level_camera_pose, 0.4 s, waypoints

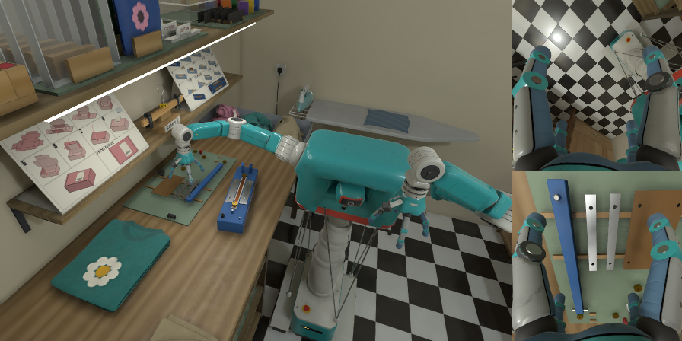R -292 837 1126, -1 100 1, -43 -2 90, 126, tips 0 -77 121, 77 0 121, 0 77 121, -77 0 121. L 430 610 600, 0 100 -1, -95 0 32, 126, tips 0 73 123, 73 0 123, 0 -73 123, -73 0 123. Base. Camera 1773, 2 58 81, 100 -4 0
R427709532499600501457498590126t500500500i500500500m500500500r500500500 L608653400500600499405500532126t500500500i500500500m500500500r500500500 B500500500

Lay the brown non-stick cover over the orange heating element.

R427709532499600501457499590126 L608652401500600499405500532126 B521500504
